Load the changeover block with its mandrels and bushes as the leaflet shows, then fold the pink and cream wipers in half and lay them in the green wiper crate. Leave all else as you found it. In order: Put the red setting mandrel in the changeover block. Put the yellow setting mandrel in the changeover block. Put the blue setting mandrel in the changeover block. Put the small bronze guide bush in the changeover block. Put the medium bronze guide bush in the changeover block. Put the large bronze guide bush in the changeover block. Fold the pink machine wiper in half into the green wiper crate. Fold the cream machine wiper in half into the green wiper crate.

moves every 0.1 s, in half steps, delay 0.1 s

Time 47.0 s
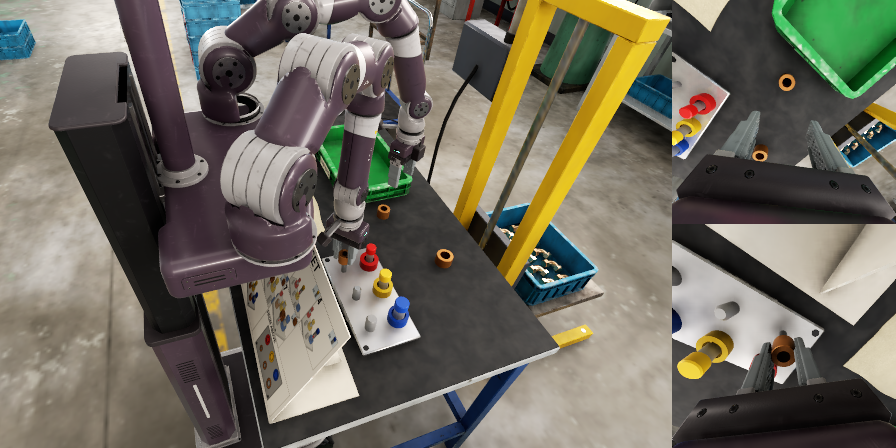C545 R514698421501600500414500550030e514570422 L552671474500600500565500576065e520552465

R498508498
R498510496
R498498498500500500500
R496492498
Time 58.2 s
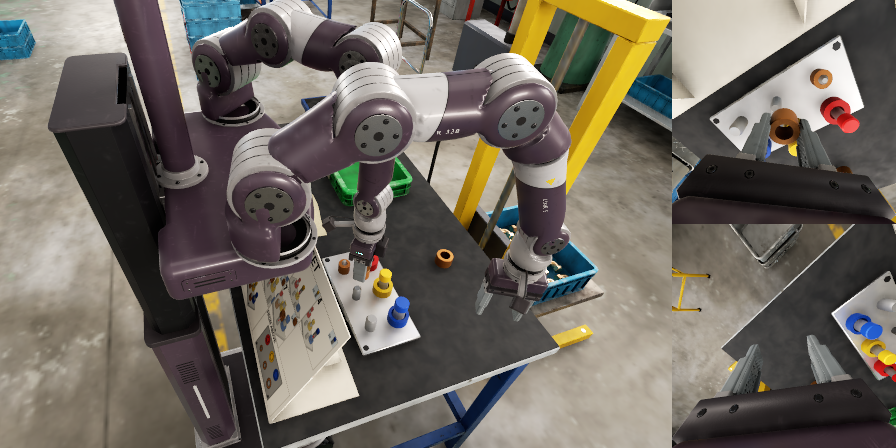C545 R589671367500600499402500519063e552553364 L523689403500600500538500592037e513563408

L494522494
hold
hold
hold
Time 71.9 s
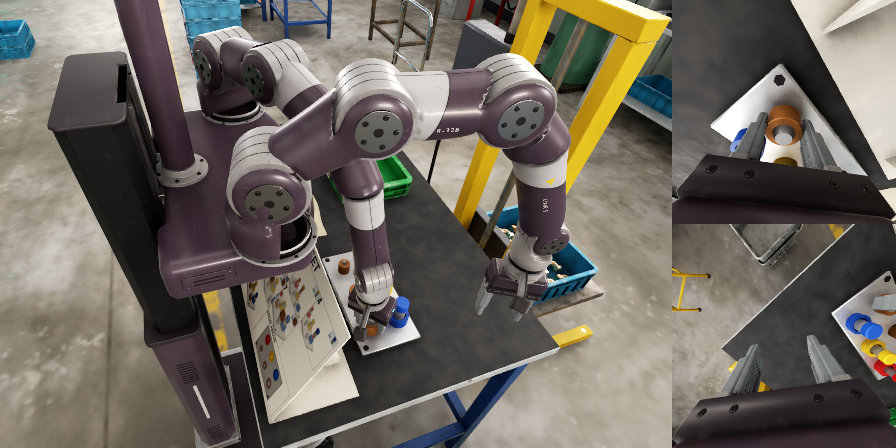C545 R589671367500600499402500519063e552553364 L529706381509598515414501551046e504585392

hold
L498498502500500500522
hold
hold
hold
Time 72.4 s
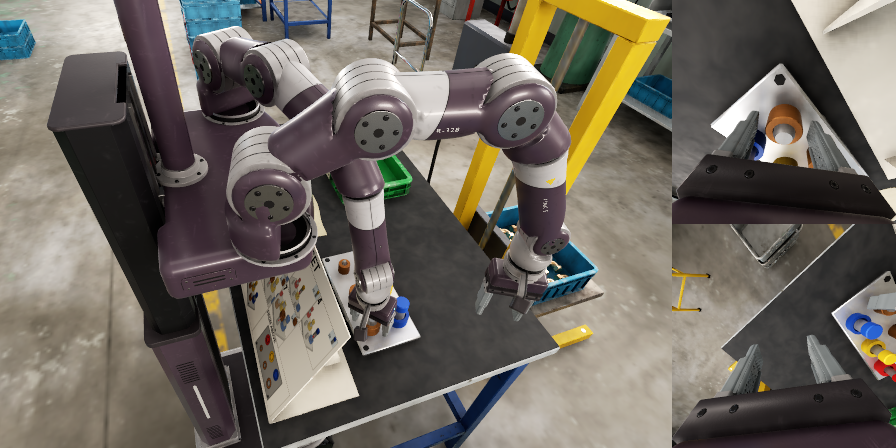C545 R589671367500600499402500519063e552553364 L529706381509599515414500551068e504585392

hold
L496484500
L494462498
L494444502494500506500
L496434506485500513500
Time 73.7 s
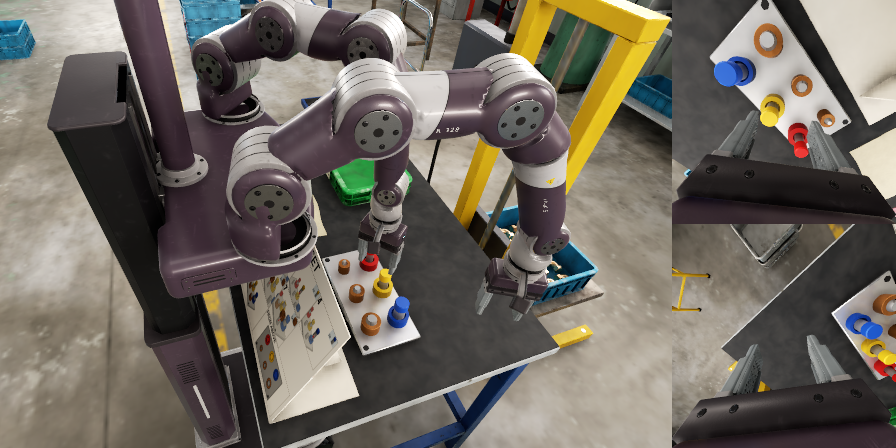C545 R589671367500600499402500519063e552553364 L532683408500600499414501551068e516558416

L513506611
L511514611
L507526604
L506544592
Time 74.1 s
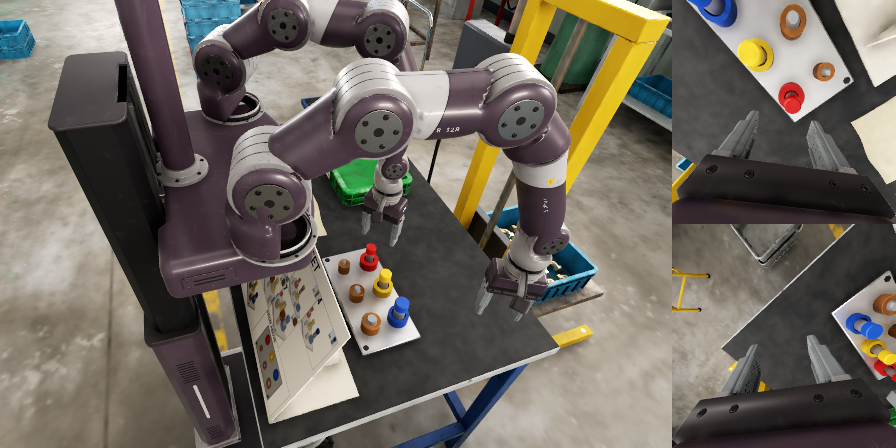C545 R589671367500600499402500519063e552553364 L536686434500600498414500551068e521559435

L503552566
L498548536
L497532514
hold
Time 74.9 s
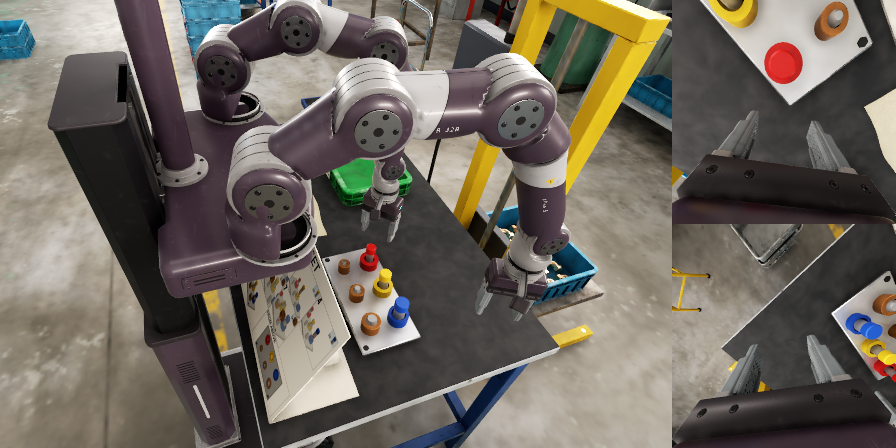C545 R589671367500600499402500519063e552553364 L537697446500600499414500551068e524570447

B495508502
B490516504
B485525505
B481532506
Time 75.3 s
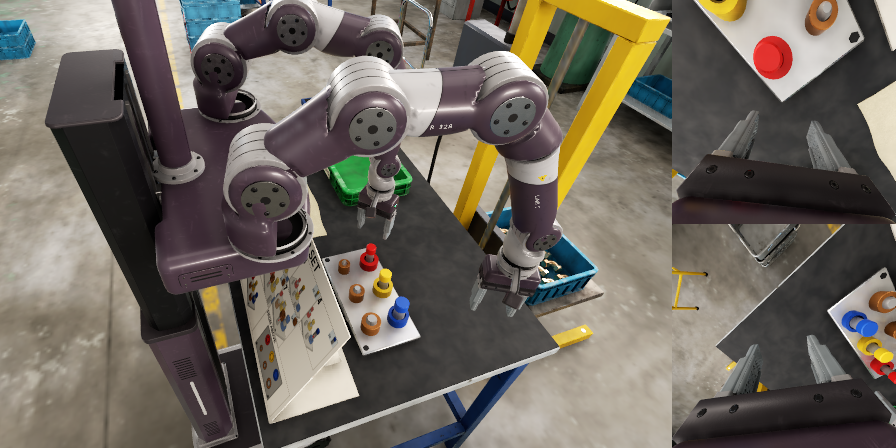C545 R585672371499600500402499518063e549553367 L533697449499600499414500550068e521570450

B477539508
B473544509
B470549510
B468553511
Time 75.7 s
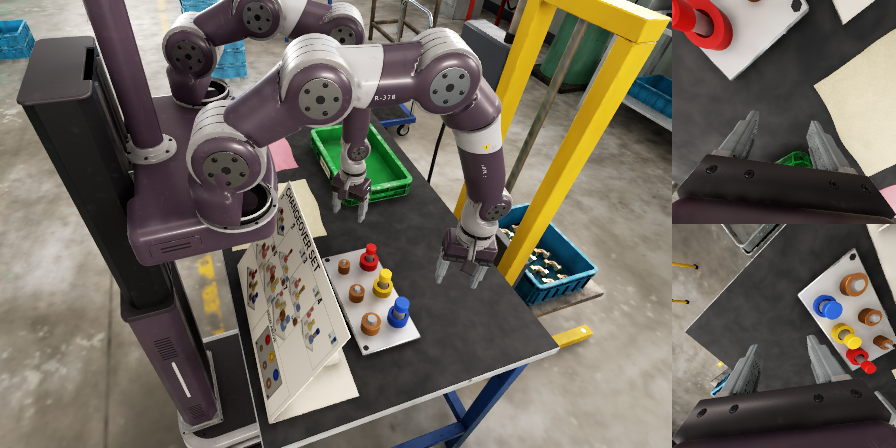C545 R569671388500600499401500515063e535553382 L515697465500600499412500548068e505570464

B466556512
B465557512
B465557512
B465557512
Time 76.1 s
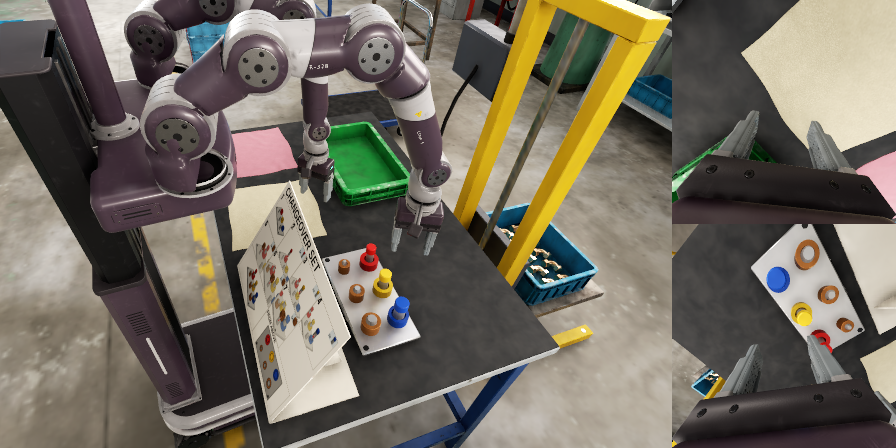C545 R547671411500600499401500512063e513553403 L489697486500600499411500545068e480570483

B466555512
B469551511
B472547510
B474542509
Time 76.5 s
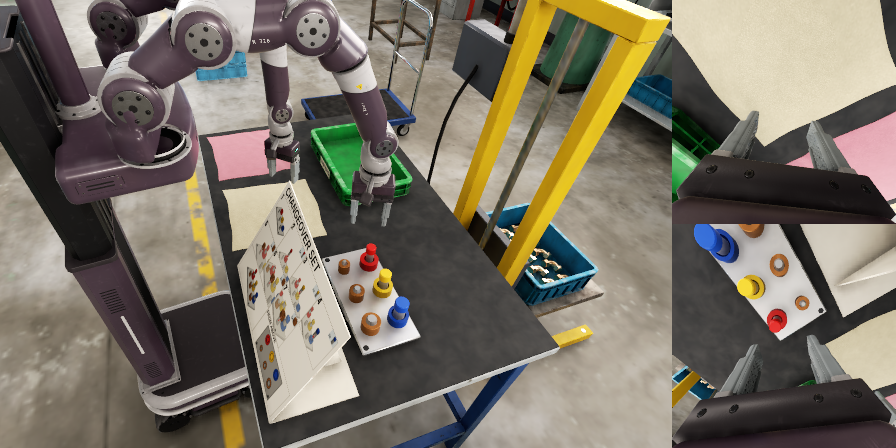C545 R524671432500600499400500508063e491553423 L465697505500600499409501542068e455570502

B478536507
B482529506
L500498498502500500500 B487522505
B492514503
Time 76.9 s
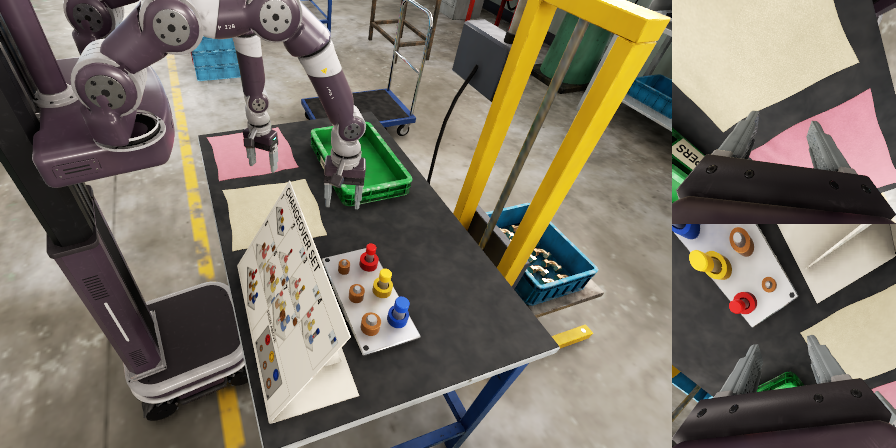C545 R510671445500600499400500506063e476553436 L449697517500600499408501540068e438571515

L500500496 B497506501
hold
hold
hold
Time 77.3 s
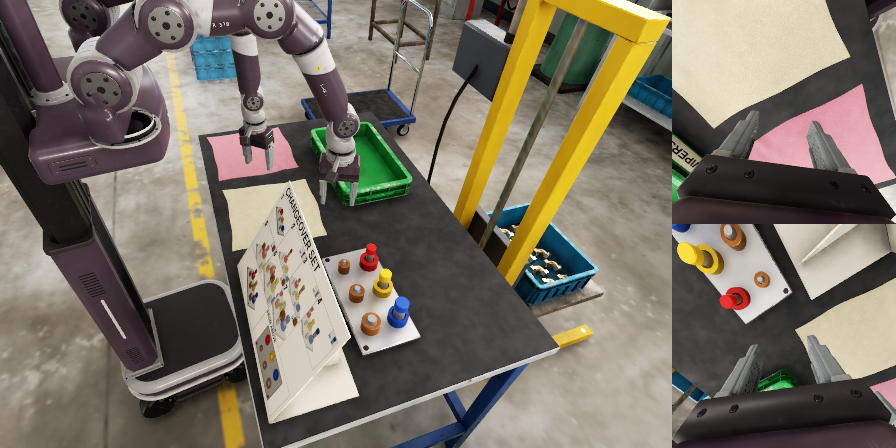C545 R508671447500600499400500506063e472553439 L447697518500600499408500539068e434570517

hold
hold
hold
hold
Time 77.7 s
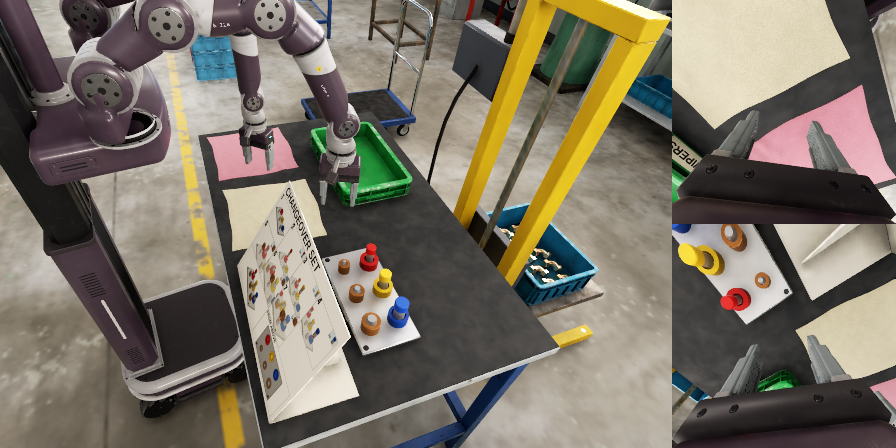C545 R508671447500600499400500506063e472553439 L446697518500600499408500539068e435570517

hold
R485504515500516500500 L496490506500520500500
R470508535502534500500 L491484516502540500500
R458512552502544498500 L487484529502548500500
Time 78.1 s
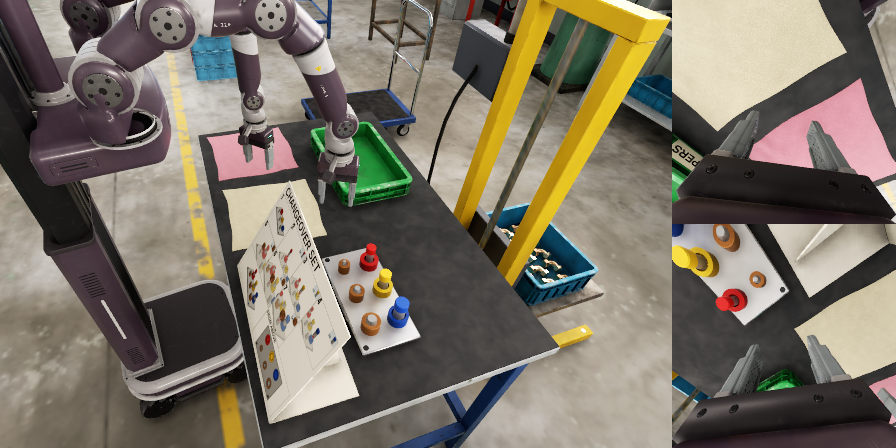C545 R506672449499600500401500514063e472553440 L446695519500600500413500549068e434570518

R451516566502550498500 L484488541502548500500
R447520570502554500500 L480496553500548500500
R447520568500556502500 L477500561500548500500
R449520568500558500500 L479502559500548500500
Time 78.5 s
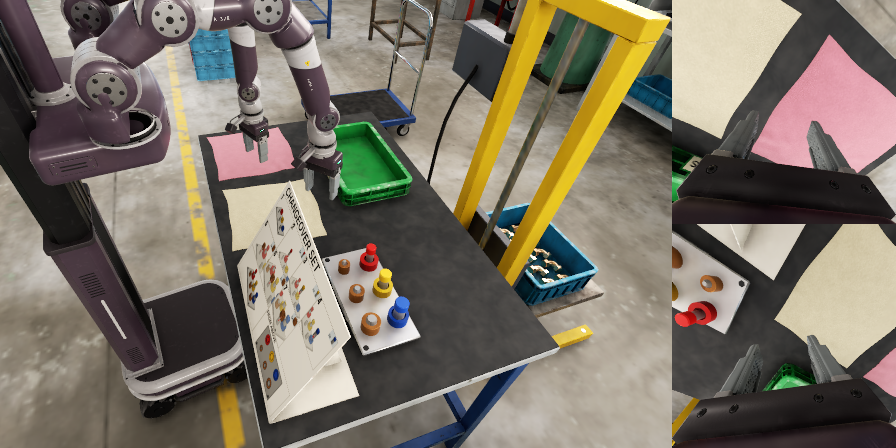C545 R497676461500600500411500546063e469554450 L443694527500600500433500574068e433567525

R447520568502558500500 L482502555500548500500
R445518566502558500500 L482502553502548500500
R447518566502558500500 L482502551502546500500
R447520566502558500500 L482502551502546500500
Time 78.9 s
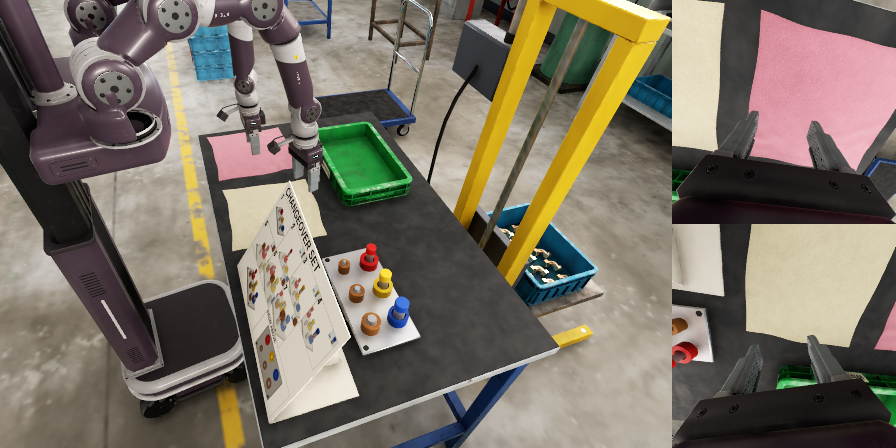C545 R485681477500600499444501583063e463557462 L438695541500600500470500595068e431568536

R447520566502558500500 L482502553502548500500
R447520568504558502500 L482504551502548502500
R447520568504558502500 L482502551502548502497
R449520566502558500500 L482502551502546500497
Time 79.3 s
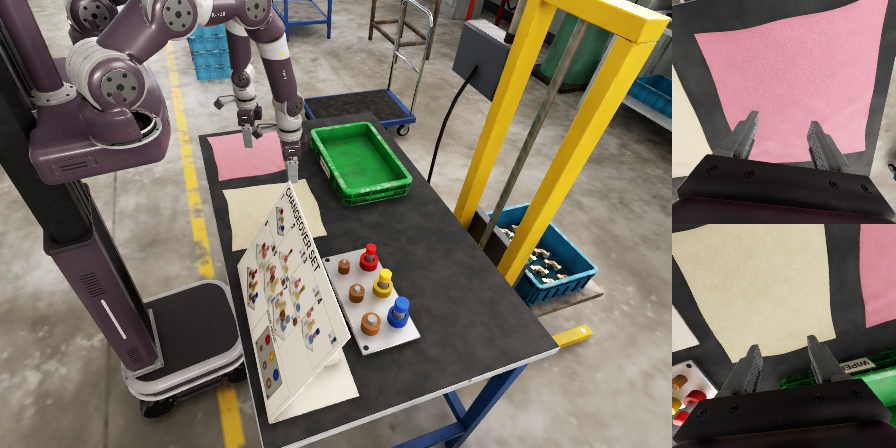C545 R473686492500600500486500599063e456561473 L434696552500600500506500600068e427569546

R451518564502554500500 L482502547502544500500
R460514548502542500500 L484502535502536500500
R473508533502530500500 L489500524500524502500
R479506527502526502500 L493500518500520502500
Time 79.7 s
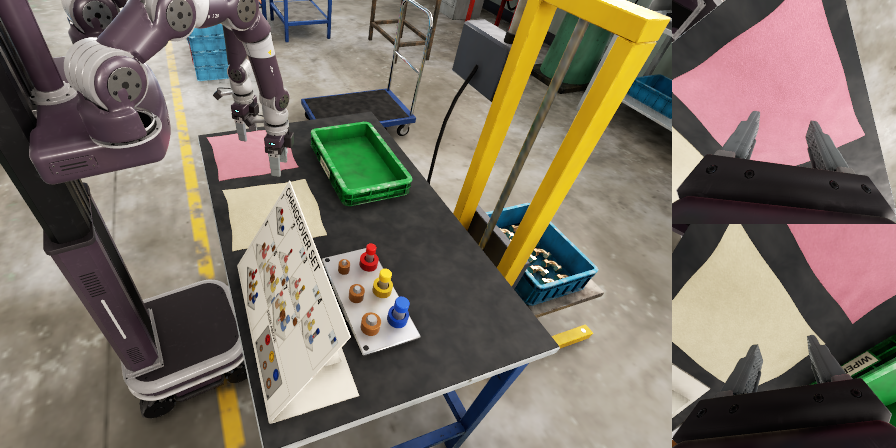C545 R465689503500600499519501598063e448566483 L431697561500600500534500594065e423570555

R479506525502524502500 L493500518500518500500
R475508529502526500500 L493500522500520500500
R464512544502538500500 L486500537500532502500
R453518558502550500500 L480502551498544502500
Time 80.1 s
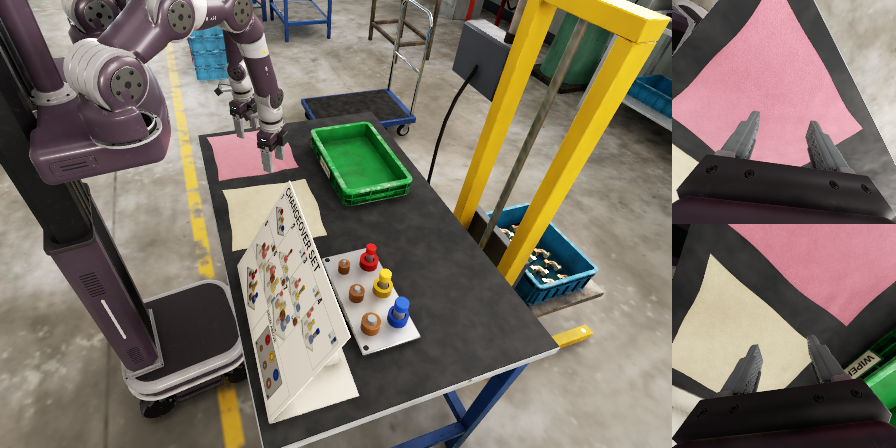C545 R459692511500600500542500591063e444569486 L429697567501600501552499586065e422570559

R447520568502556500500 L479508557498548502500
R445524568502556500500 L482512555496548502500e467524533
R447530564502556500500 L488514546494548504500e471526527
R453534556502556500500 L492516534494548504500
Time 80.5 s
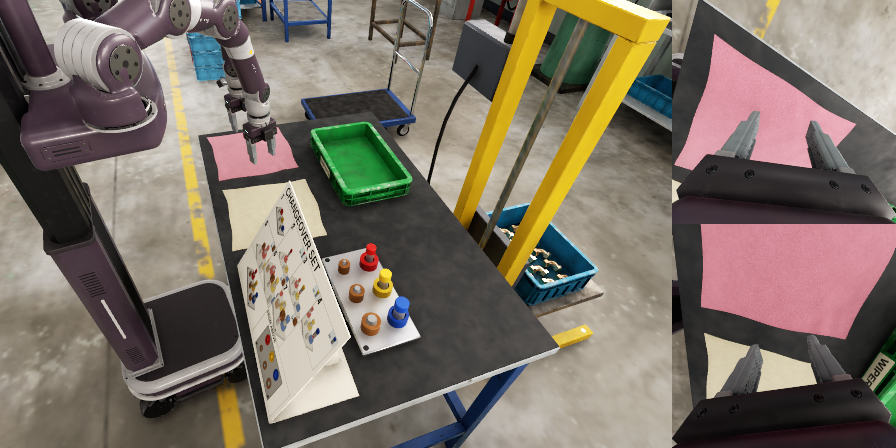C545 R447697526500600499576500565063e435576494 L424699578502600503579497562065e416572566

R470530539502552500500 L499514522492546504500
R483526521502544500500 L501510514494546500500
R492514508502524500500 L500506504500526500500
hold
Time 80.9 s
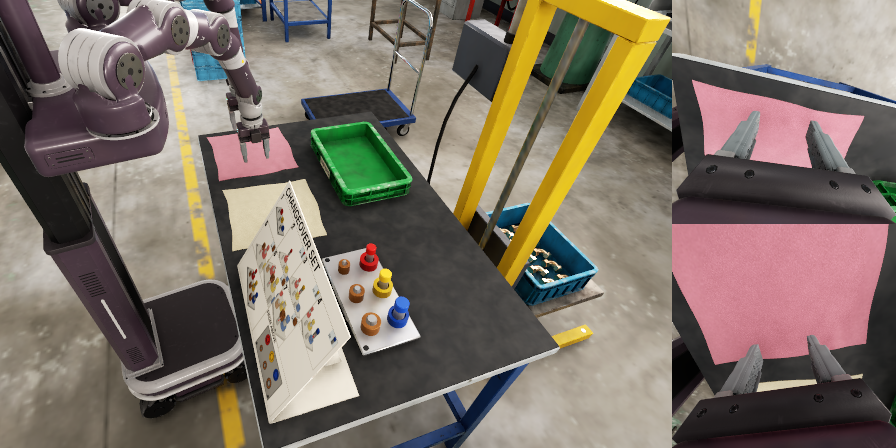C545 R441704533500600499594500534063e428587497 L424703583500600500594500535065e412577570

hold
hold
hold
hold
R502498498 L500498498
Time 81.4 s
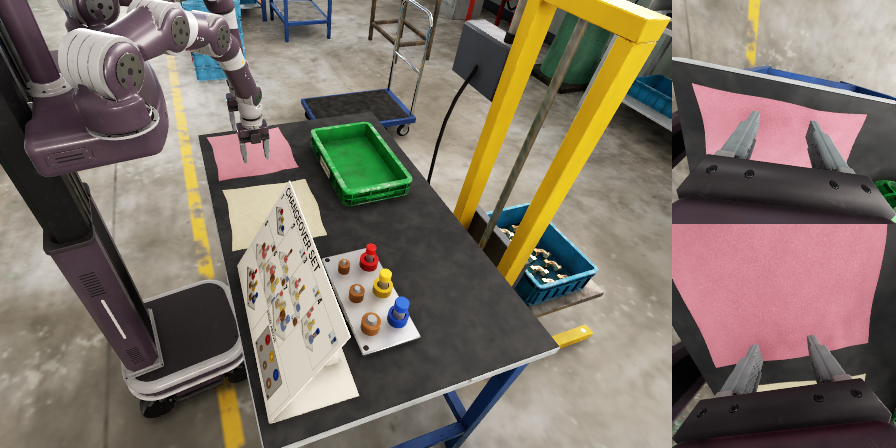C545 R441704534500600500594500534063e428588497 L424703583500600500594500534065e412578569

R502498496 L502498496
hold
hold
hold
R498502498 L498500496
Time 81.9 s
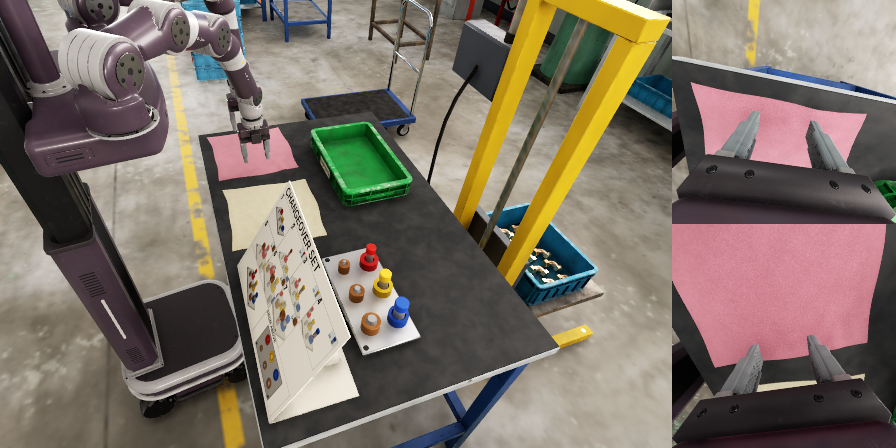C545 R442704533500600500594500534063e428588497 L424703583500600500594500534065e413578569

R502520494 L498516494500498498500
R504536492500498502500 L498532492
R502540494 L498536492500498500500
R500534496502500500500 L500532496
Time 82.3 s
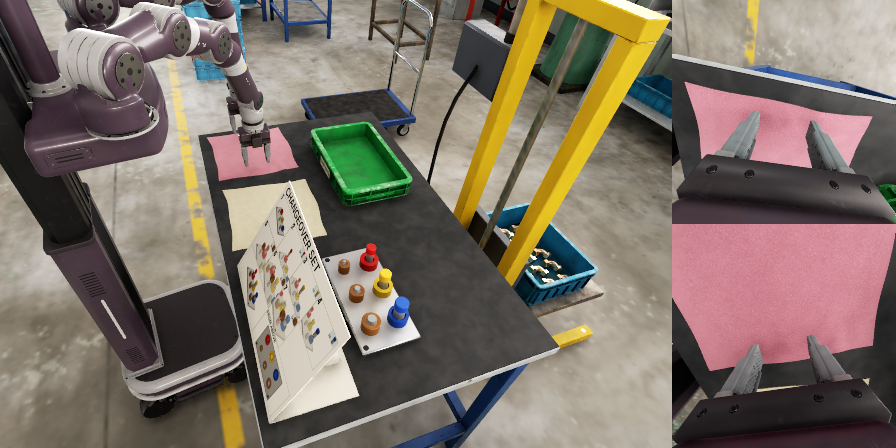C545 R442708533500600499594501534063e429593496 L424707582500600500594500534065e413582569

R500524496 L500522496
R500514498 L498512496
R498514498 L498512498
R500512498
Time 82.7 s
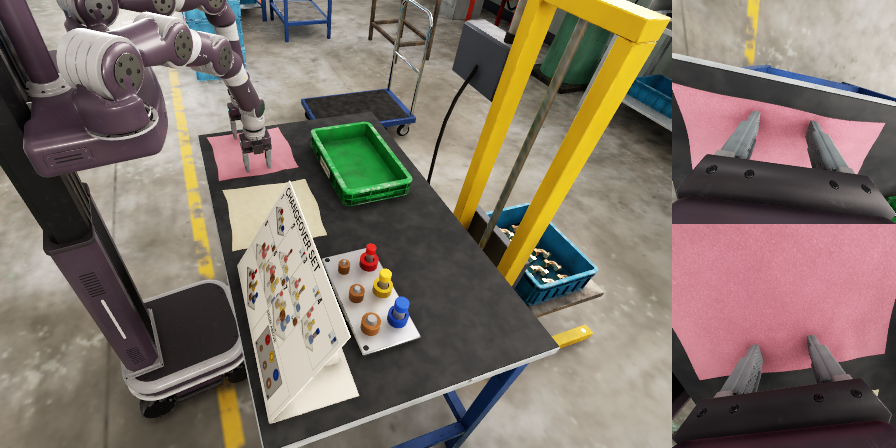C545 R442713533499600500594501535063e429598495 L424712582500600500594500535065e413587568

L498510498
R498510498
hold
R500510498500500498493 L498510496500500498493
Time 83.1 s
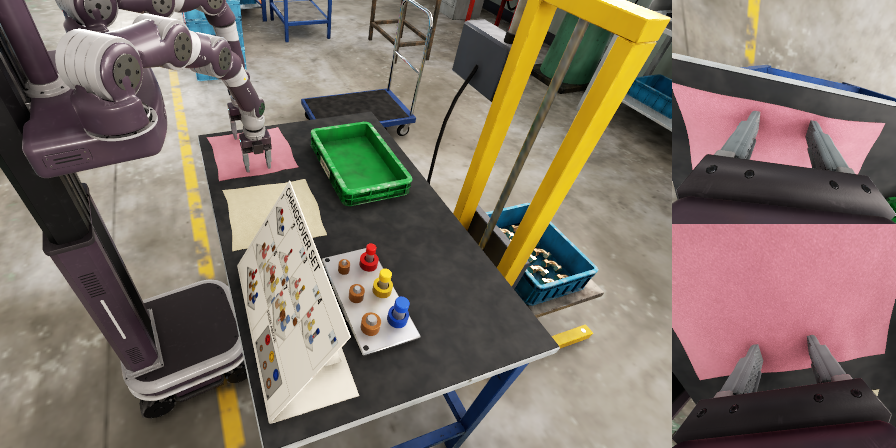C545 R442713533499600500594501535063e429599495 L424712582499600500594500535065e413587568

L498508496
R500508498502500500493
L502508500500500498493
R500510498502500498493
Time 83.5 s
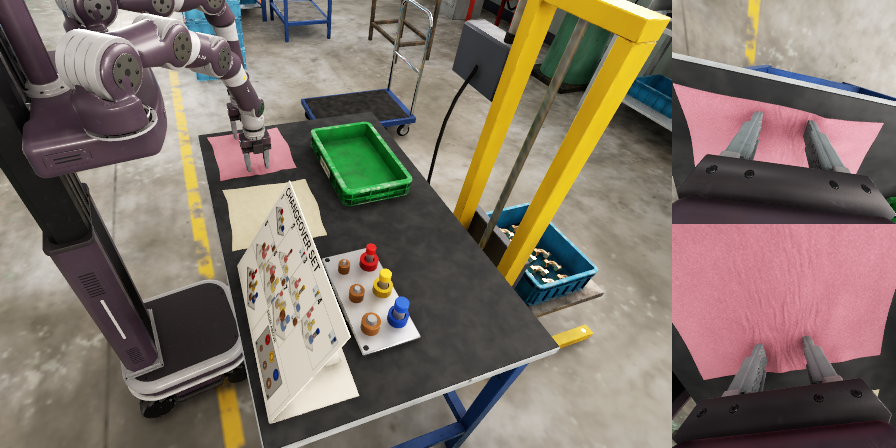C545 R442713533499600500594501535051e429599495 L424712582500600500594500535059e412587568

L502508500500500498493
R500510498500500500493
L504508500500500498493
R502510498502500498493
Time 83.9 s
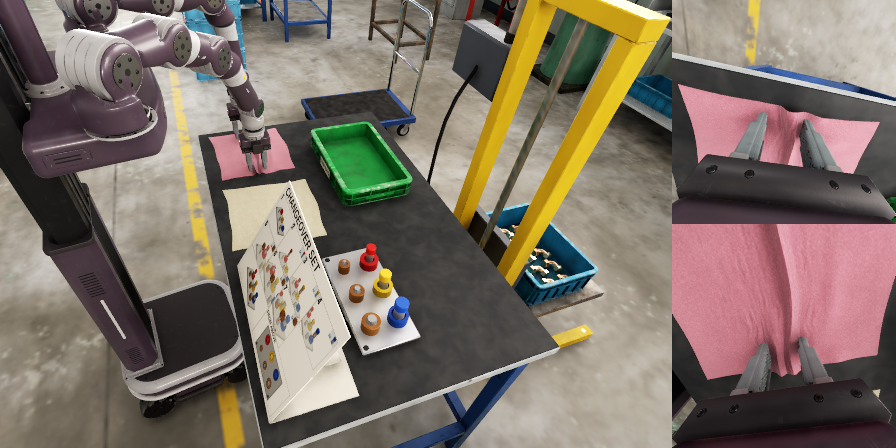C545 R442713532499600500594501535039e429599495 L424712582500600500594500535047e412587569

L504508500500500498493
R502510498500500500493
L504510500500500498493
R504510498502500498493
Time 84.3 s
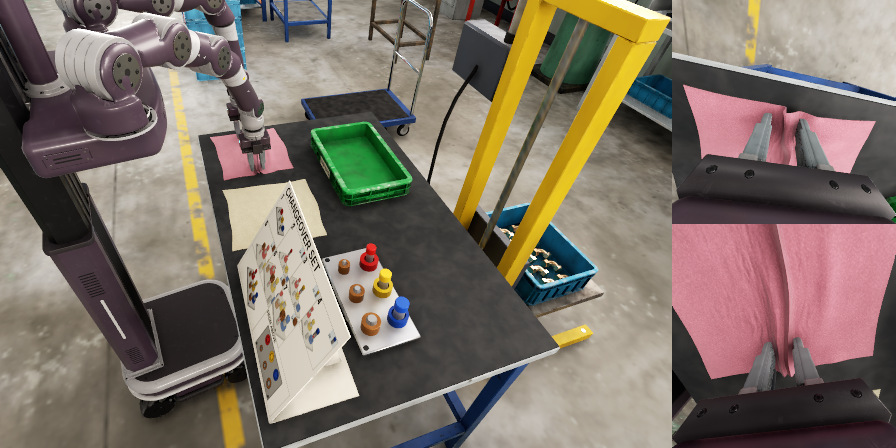C545 R442713533499600500594501534027e429599495 L423712582500600500594500535035e412587569

L504508500500500498493
R502510498500500500493
L504508500500500498493
R504510498500500500494
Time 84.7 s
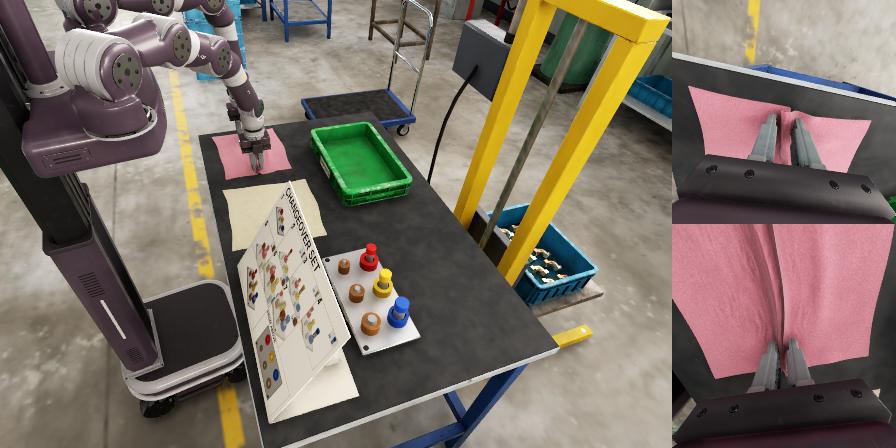C545 R442713533499600500594501534015e429599495 L423712582500600500594500535023e412587569

L504508500500500500493
R502512496502498498497
L504510500500500498495
R502510496500500500497
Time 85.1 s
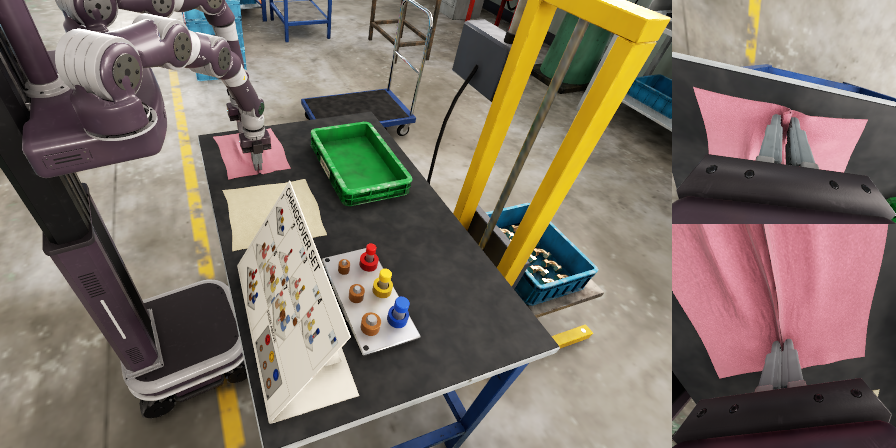C545 R442713533500600500594501534003e429599495 L424712582500600500593501535012e412587569

hold
L504508500
L504508500500502500496
hold
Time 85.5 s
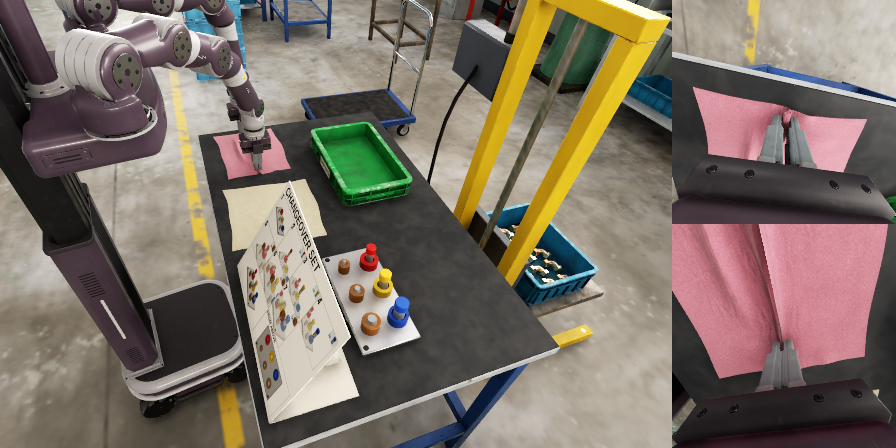C545 R442713533500600500594500534003e429599495 L424712582500600500593500536010e412587569

hold
R500494496 L502492500
R500474496 L502472500500500498497
R502448496 L500450498
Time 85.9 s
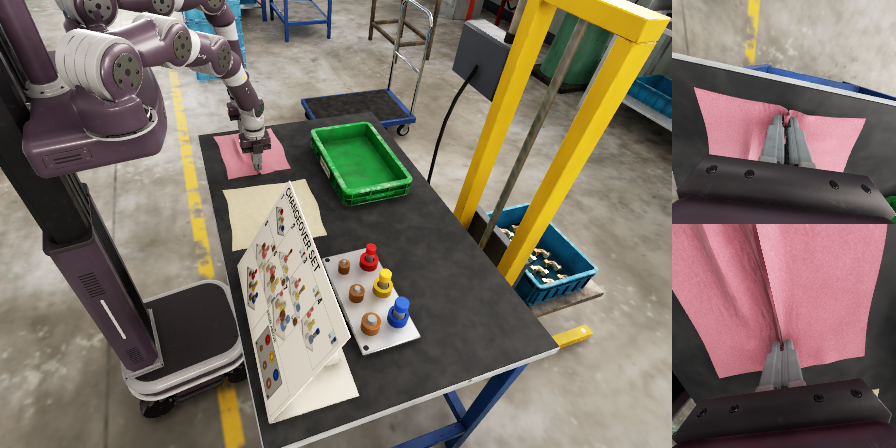C545 R442713533500600500594500535003e429598495 L424711582500600500594500535008e412586569

R498432494 L498432496
R494426492 L496426496500500500497
R496426494 L498424498
R500426496 L498426498500500500497
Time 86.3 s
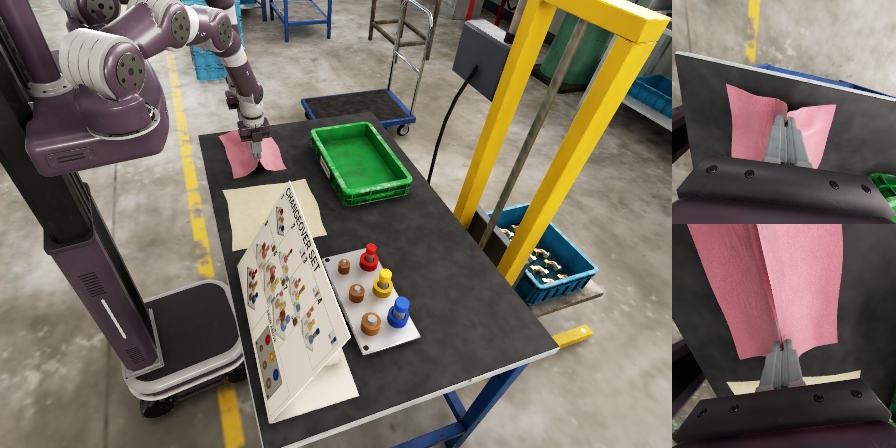C545 R442700533500600501594500535003e429582497 L424698582501600500594500535003e413573569

R500424496 L500424498
R500416496 L500416498
R498410496 L498408498
R498416494 L496414498
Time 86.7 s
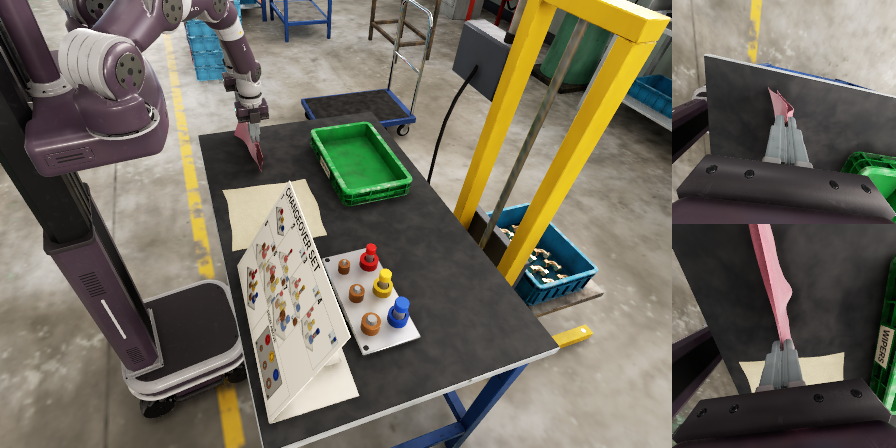C545 R443682533500600501594500535003e429565496 L424681582501600500594499535003e411556567

R498430494 L496428498500500502500
R498448496 L498446500
R500466496 L500464500
R500482498 L500480500
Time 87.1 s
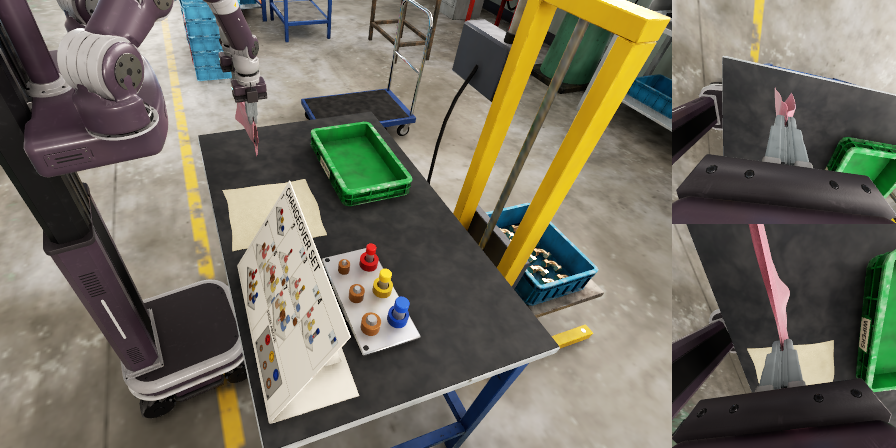C545 R442667532500600501594500535003e428552493 L424666581501600500594500535003e408543564

hold
hold
hold
hold
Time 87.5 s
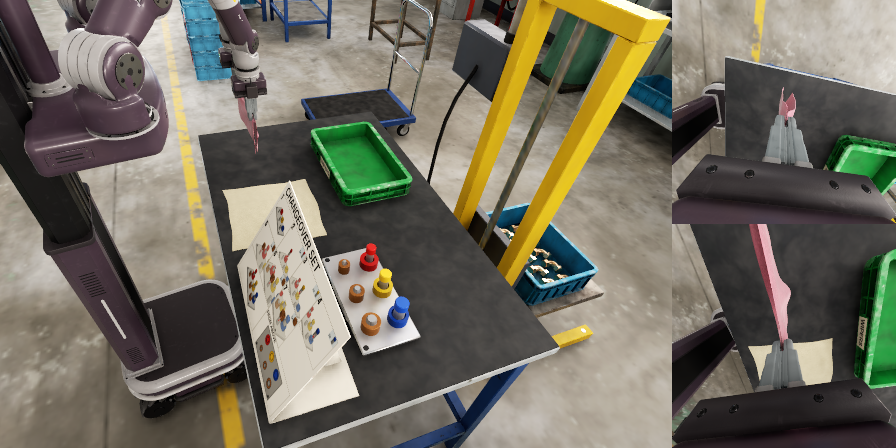C545 R442664533500600500594500535003e428551492 L424664582500600499594500535003e407541563

hold
R500500496
hold
B507497500
